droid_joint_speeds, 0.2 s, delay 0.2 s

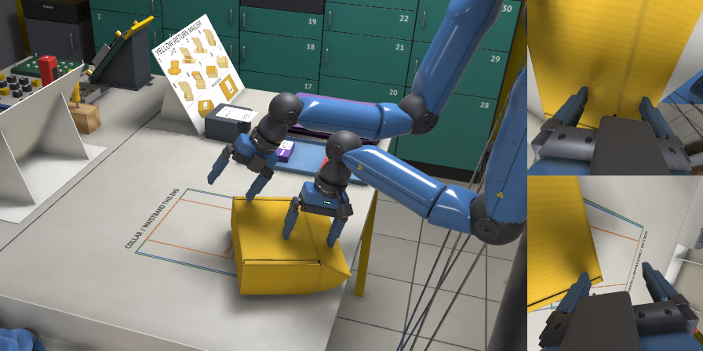R joints -19 13 91 -5 -72 -85, 603 -48 143, 52 10 -85, 82 23 53, 94. L joints -33 -3 104 -11 -90 -46, 419 44 87, 26 5 -96, -94 -20 -26, 94. Torso joints 817. Base. Camera 437 1120 877, 7 -86 -51, -100 -9 2

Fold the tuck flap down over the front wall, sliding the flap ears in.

[-0.35, 0.29, -0.63, -0.17, 0.25, 0.44, 0.00, -0.03, -0.05, 0.03, -0.05, 0.07, 0.04, 0.00, 0.000, 0.000, 0.000, 0.00]
